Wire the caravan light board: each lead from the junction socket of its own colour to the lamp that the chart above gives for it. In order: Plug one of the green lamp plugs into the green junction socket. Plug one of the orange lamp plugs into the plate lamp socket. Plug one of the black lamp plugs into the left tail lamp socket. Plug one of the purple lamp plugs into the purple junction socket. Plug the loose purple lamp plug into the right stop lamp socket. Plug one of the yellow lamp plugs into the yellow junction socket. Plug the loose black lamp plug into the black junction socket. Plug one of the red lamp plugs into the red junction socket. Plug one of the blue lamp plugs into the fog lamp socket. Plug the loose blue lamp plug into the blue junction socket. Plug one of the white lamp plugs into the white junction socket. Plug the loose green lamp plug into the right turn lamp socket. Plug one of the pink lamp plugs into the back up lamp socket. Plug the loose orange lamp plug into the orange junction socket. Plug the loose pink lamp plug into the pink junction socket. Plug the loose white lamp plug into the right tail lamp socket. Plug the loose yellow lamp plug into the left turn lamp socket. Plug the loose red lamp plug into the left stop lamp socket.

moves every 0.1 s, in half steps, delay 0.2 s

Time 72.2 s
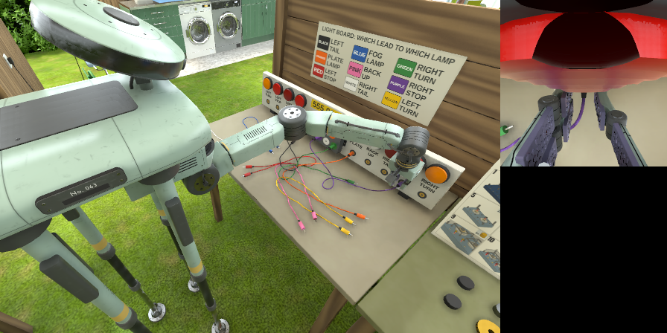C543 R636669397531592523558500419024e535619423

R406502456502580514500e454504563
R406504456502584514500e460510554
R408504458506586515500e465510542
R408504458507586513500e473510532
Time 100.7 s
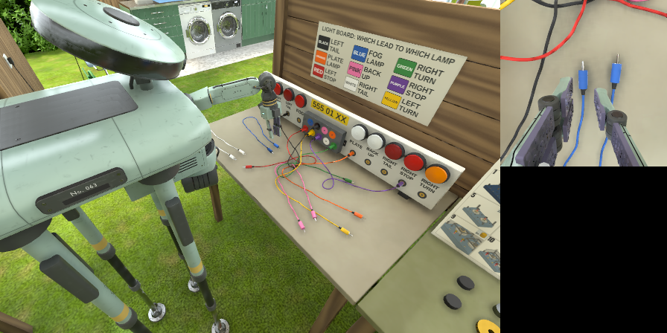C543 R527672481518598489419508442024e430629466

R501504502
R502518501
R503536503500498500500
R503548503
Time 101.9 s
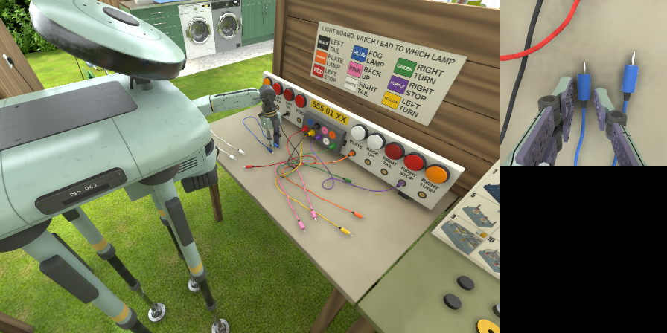C543 R528686482518598490420509441024e430636467

hold
hold
hold
hold
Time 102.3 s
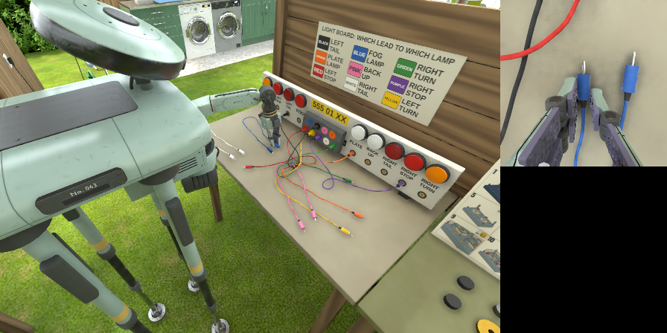C543 R528686482518598490420509441013e430636467

hold
R500492500
R500478500500498500500
R505454505498486501500
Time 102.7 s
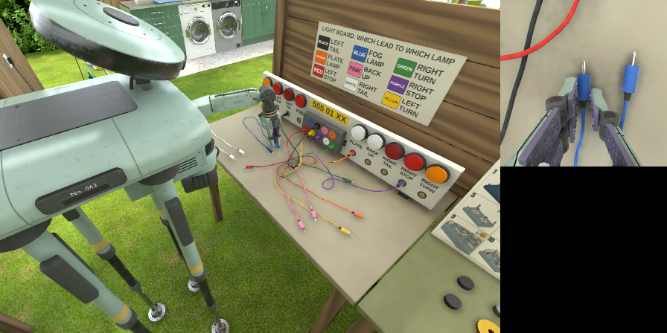C543 R528686482518598490420509441013e430636467

R509438512498470501500e508460500
R514440521496448499500e510456499
R519448526494432500500e512456499
R525462533494422500500
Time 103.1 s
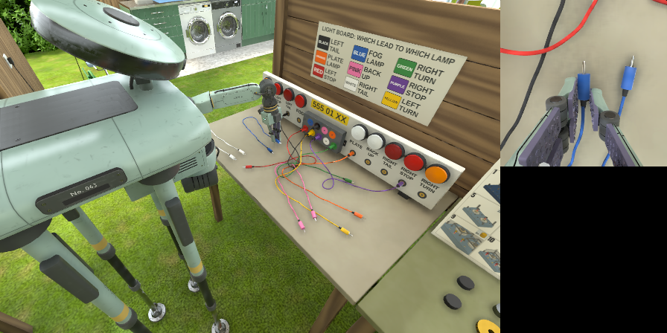C543 R529678483519598491427508433013e431632467

R526476537495420497500
R527488539495418497500e519478501
R529494540495418497500e521474501
R533498541497418495500e530476503
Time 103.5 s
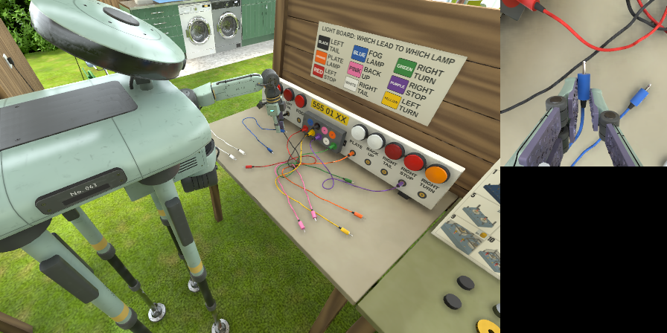C543 R533669490522597498471505404013e434624467

R533504541498420494500e530480503
R535508540498426494500e538486505
R537512540499436496500e543492505
R538516536499458498500e547500506
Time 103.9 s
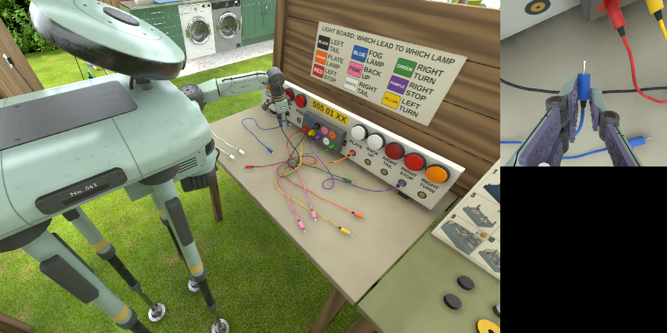C543 R540669498523597509530502404013e440620467

R535518532501480498500e541506506
R526516522
R516512512
R507504504500500500500
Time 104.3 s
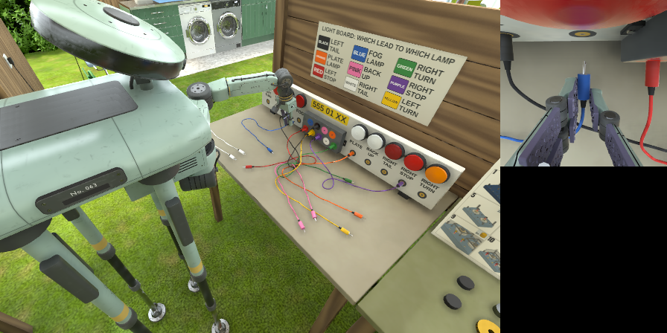C543 R548672506521597515559500419013e449619468

hold
R500500500
hold
hold
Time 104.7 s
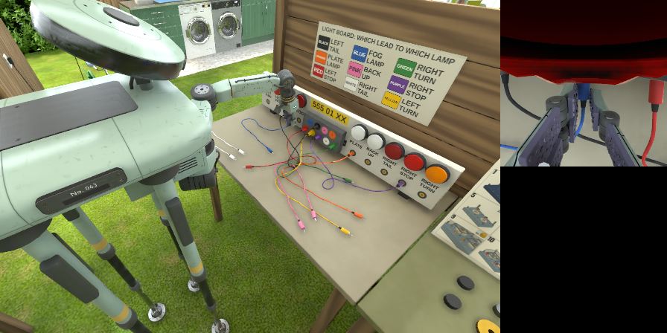C543 R550673508521596516559500419013e452620469

R505500503500498500500
R510500508
R513500509502498499500
R513500509
R510500508505500495500
R510500506506500490500
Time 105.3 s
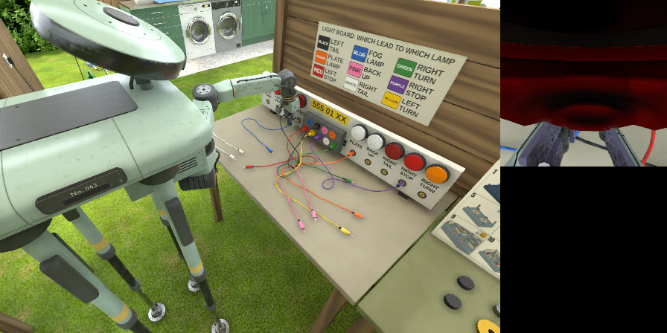C543 R552674509521596516560500420013e454621469

R507498504509500487500
R507494504509500487500
R510494506509500487500
R513494509508500490500
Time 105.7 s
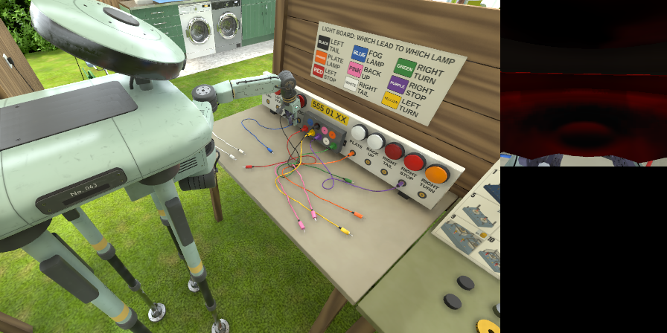C543 R554674510526595520560500420013e452622469

R515496509e502496499
R520498511
R520498511
R517498510
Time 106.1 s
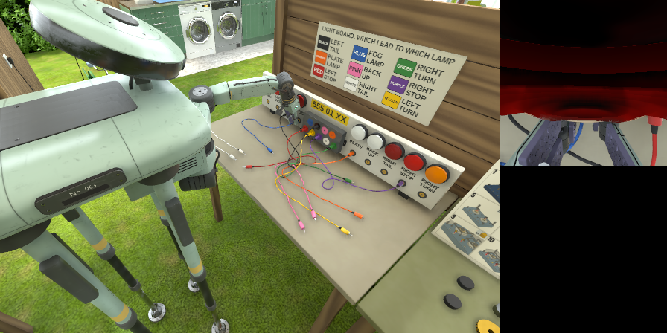C543 R555673511531592524560500420013e450622469

R515498509
hold
R515500509
hold
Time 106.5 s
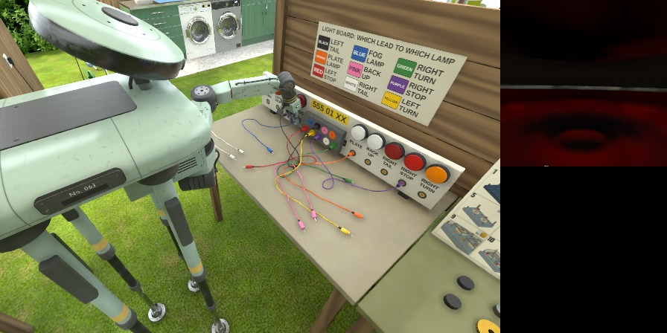C543 R556673512530592523560500420013e452622469

hold
R505500505501500498500
R498500501
R496500499500500500500
R498500499500500500511
hold
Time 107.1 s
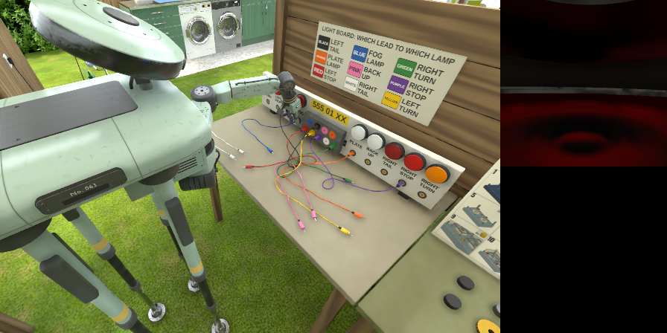C543 R556673512530592524560500420013e451622469

hold
hold
hold
hold
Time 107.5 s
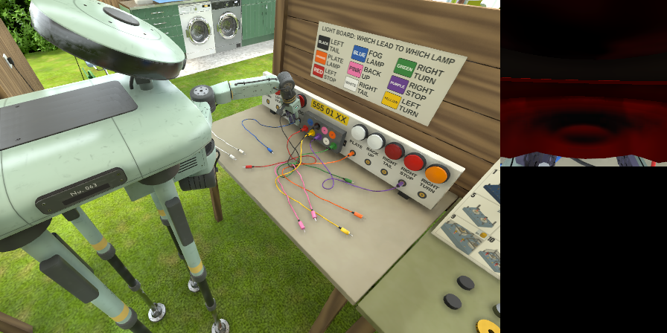C543 R555673512530592524561500420024e451622469

R495486497
R487472491500502500500
R469454477501514502500e467476492
R452450465499530504500e452478490
R442460451498550507500e439492489
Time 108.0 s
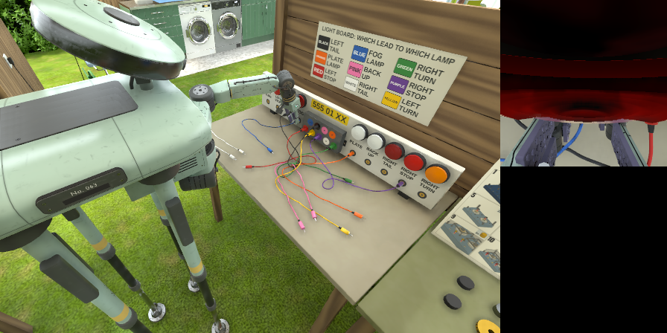C543 R554670511531592524560501420024e450621469

R439484441498566509500e440510491
R443496438501578510500e449518493
R448500441503580512500e461516494
R450500443503582512500e470518495
